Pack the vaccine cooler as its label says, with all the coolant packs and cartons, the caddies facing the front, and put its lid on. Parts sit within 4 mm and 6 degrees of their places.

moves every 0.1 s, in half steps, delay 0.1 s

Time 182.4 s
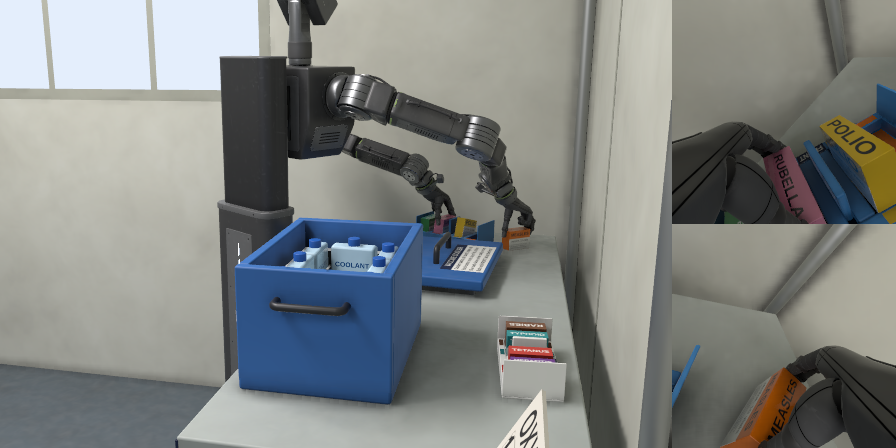C513 R632630782500600500591500542072t513497605i520582606m505580605r492534553l483533547e587552708 L583629813524595480439498421073t512504605i521416606m505421605r491464547l482465542e493567837

Rr500500498l500500498
L496500499
Rr500500498l500501498
hold
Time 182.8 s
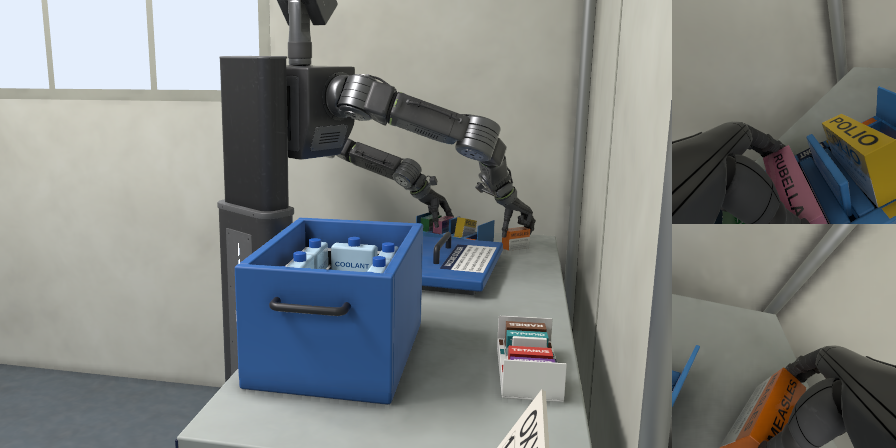C513 R632630781500600500591500542072t513497605i520582606m505580605r492534550l482533545e587552708 L582630813529593479439500421073t513504605i520415606m506420605r491464547l482465542e490568838

Lt501491501i499503500
Rr499501498l500501498 Lt500497500i500501500m500501500
L496498501t500501500i500499500m500499500
L496496501t500501500m500498500
R496494501 L498490500t500501500i500498499m500497500
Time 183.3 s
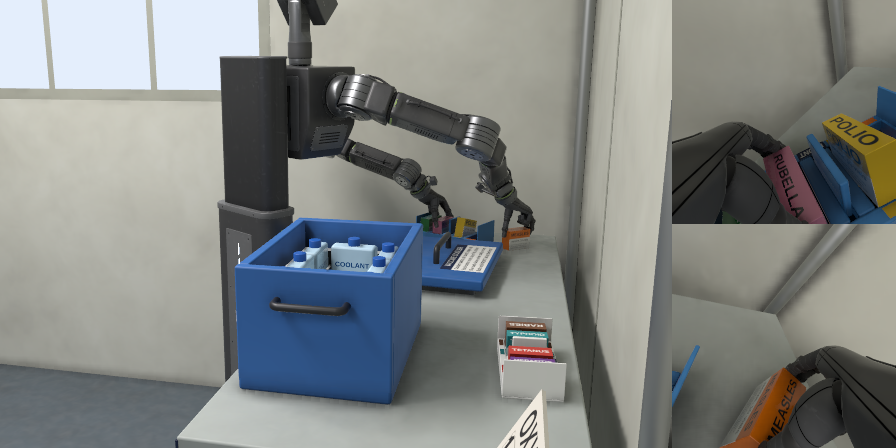C513 R632630782500600500591500542072t513497605i520582606m505580605r491534548l482534543e587552708 L582630813528593479439500421076t513506604i520415606m506420605r491464547l482465542e490568838

R496476501498498500500t499508502r500501499l500501500 L498472500t500501500m500497500
R494450501496494501500 L498450500t499499500m500503499r501502509l501502508
R491418506494486499500 L496416503500498500500i500497499m500509500e505462528
R481396510489476498500 L493390505500496500500m500512500e506450533
